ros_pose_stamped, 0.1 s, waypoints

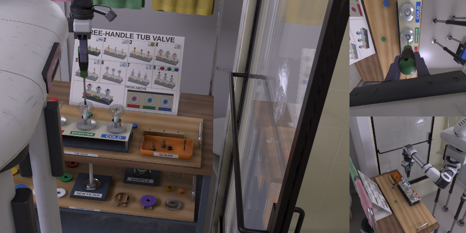R 588 -198 1160, -1 1 -100, -100 -5 1, 31. Base. Camera -644 -339 1700, 85 -10 -52, -8 -99 7
pose: {position: {x: 0.5877, y: -0.1977, z: 1.1596}, orientation: {x: 0.726, y: -0.687, z: -0.008, w: 0.001}}
gripper: {position: 0.0308}
base: {forward: 0.0000, left: 0.0000, turn_left: 0.000}

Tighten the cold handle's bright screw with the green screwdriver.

pose: {position: {x: 0.5872, y: -0.1969, z: 1.1596}, orientation: {x: 0.726, y: -0.688, z: -0.005, w: 0.000}}
gripper: {position: 0.0213}
base: {forward: 0.0006, left: -0.0009, turn_left: 0.000}
